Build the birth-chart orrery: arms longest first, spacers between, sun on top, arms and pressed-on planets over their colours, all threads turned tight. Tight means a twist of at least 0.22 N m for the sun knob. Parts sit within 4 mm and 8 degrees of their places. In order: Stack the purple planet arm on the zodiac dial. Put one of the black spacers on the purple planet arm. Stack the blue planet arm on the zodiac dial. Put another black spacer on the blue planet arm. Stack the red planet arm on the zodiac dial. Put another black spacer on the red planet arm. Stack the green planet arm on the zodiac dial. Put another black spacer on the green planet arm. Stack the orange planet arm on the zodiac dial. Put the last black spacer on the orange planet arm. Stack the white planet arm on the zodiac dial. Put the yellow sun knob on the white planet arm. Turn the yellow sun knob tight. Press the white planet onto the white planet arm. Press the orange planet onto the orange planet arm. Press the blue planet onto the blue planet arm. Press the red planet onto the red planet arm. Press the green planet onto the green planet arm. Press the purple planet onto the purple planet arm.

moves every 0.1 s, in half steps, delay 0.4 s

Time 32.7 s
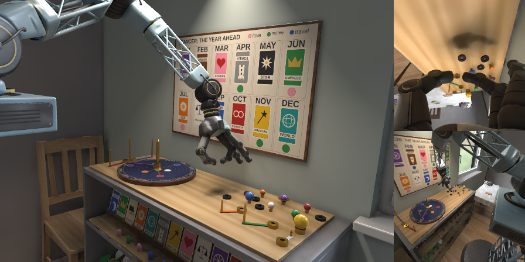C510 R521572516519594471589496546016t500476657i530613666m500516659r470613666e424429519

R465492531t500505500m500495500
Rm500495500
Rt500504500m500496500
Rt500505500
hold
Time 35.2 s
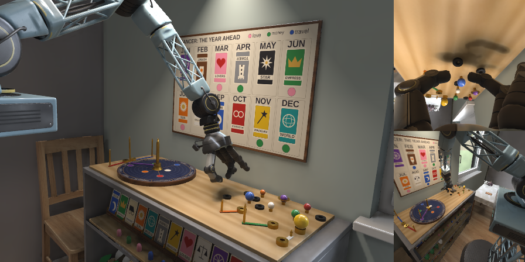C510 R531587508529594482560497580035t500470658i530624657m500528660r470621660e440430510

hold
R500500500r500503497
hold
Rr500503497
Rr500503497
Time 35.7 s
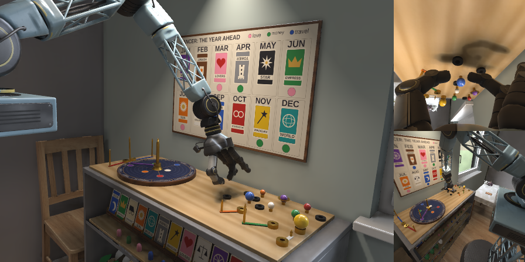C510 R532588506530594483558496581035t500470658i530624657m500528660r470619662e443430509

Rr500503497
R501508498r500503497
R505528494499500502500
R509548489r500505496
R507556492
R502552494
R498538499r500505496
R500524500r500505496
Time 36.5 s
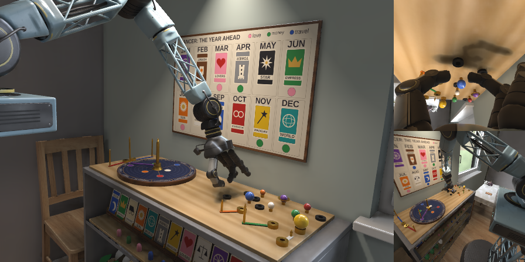C510 R533593506529594482558497581035t500470658i530624657m500528660r470616664e445434509

R502512501
R500508500
Rr500502498
hold
hold
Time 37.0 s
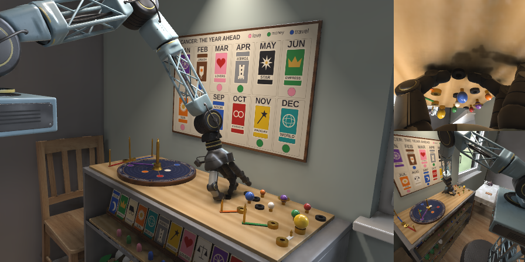C510 R533601505529594482559497581035t500470658i530625657m500528660r470623658e448441511

R500502500t500502501m500498500r500502498
Rt500504501m500495500
R498502499
Rt500504500m500495500
Rt500503500m500495500
Rt500503500m500495500
Rt500499500i500498502m500498499r500502498
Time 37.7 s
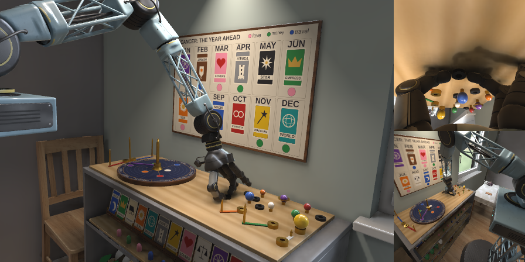C510 R533601505529594483558497581031t500471658i530625656m500526660r470622659e449441510

Rt500501499i500494505m500496497r500499501
Ri500493506r500496504
R500500500t500503499i500493506m500494498r500494505
R498492499i500493506m500496500r500494504
R498480499t500504498i500492506m500496499r500495504
R498466499t500505498i500492506m500495498r500494504
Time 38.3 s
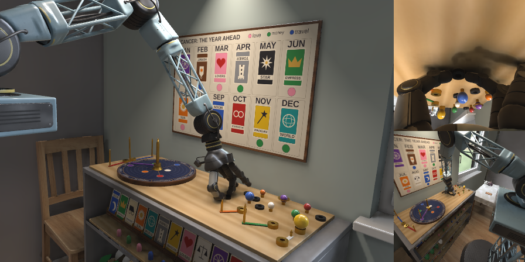C510 R533601505530594483558496581024t500473658i530624658m500521659r470620661e449440510

R500458500t500504499i500492506m500496499r500493505
R500464500t500503499i500492505m500497499r500498501
R500476500r500499500
R500486500t500502499i500497502r500501499
R501490498i500501500r500499500
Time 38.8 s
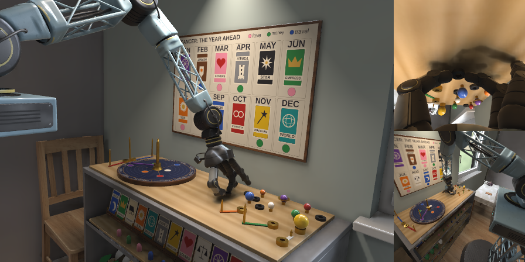C510 R533595505530594483558497581023t500474658i530614665m500521660r470611668e447436509

R501496498
hold
Ri500501499r500501499
hold
R496498502
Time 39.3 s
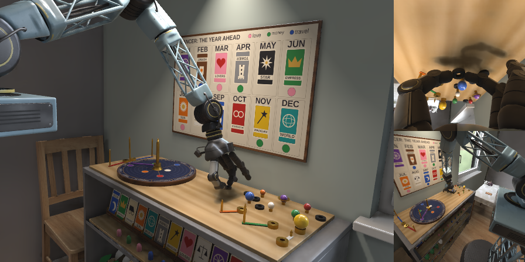C510 R533591505529594482558497581023t500474658i530610669m500521661r470609669e446433509

R479488519500502500500e473496516
R459478539500504500500e448488527
R436468559500508500500e425482535
R424462567500510500500e412480538
R420460571500510500500
R419460573499510502500
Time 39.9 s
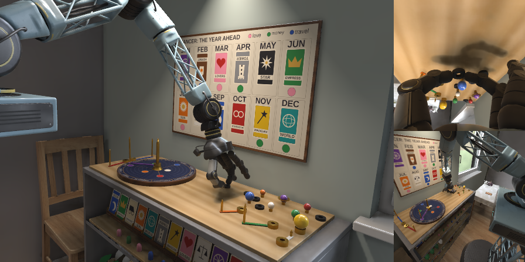C510 R531590507529594482559497581023t500474658i530610668m500521661r470610668e444433510

R419460573499510502500t500503499i500497502m500495498r500498502
R421458574500510500500i500495503r500496503
R419460573500510500500i500493504m500494497r500494504
R420460571497510500500i500493504m500493497r500493504
R420462571497510500500t500504498i500492504r500493504
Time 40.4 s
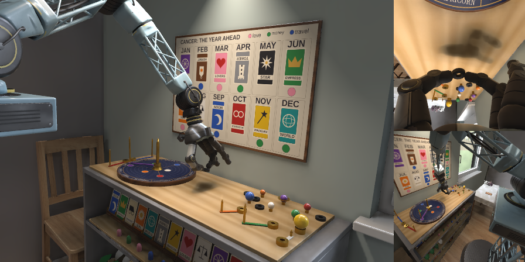C510 R509580526527594480566497575023t500474658i530610668m500521661r470610668e418427519

R420460571500510500500i500493504r500493503e419496512
R420460571500510500500i500494503r500494503
R422460573500510500500
R421460574499510502500i500497501r500497501
R422462570499510502500
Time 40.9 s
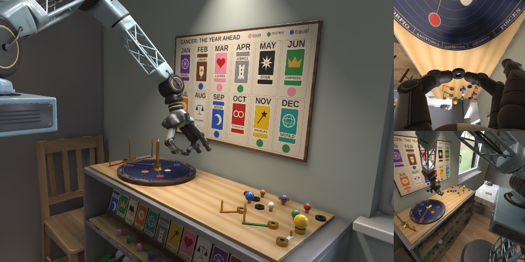C510 R489569544526594477573497569023t500474658i530599674m500520660r470600674e397424523

R428464565500510500500
R439470556500508500500
R456478539500506500500
R474486525
R487494512i500501500m500494497r500501500
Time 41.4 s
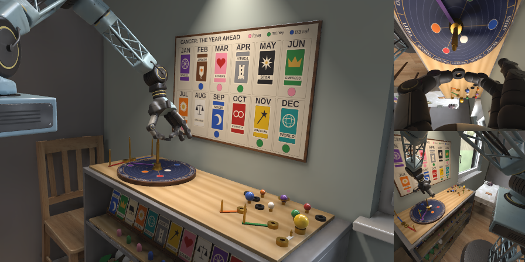C510 R468559562524594475579497562023t500474658i530595676m500520660r470595676e380423524

R493496508t500502499i500504498m500496498r500504498e495504503
Ri500509496m500497498r500508496e496502502
Ri500510495r500510495
Ri500509495r500510495
Ri500506496
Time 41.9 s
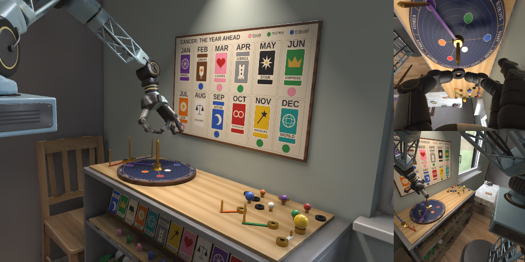C510 R461556568523594474580497560023t500474658i530596676m500521660r470596676e376423524

hold
Ri500503498r500503498
hold
hold
R499518502502502501500
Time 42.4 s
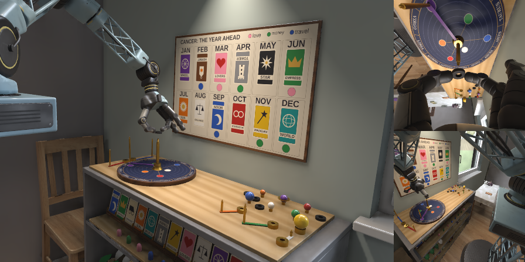C510 R461556568523594474580497560023t500474658i530607670m500521660r470608670e375423524

R497534500
R499540502
R500536500
R500534500
R501534498
R500540500
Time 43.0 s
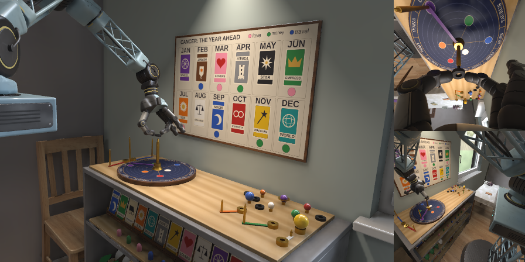C510 R461560569522594475581497559023t500474658i530609668m500521660r470610668e376425525

R500550500
R500560500e501542520
R500566500
R499568502
R500564500
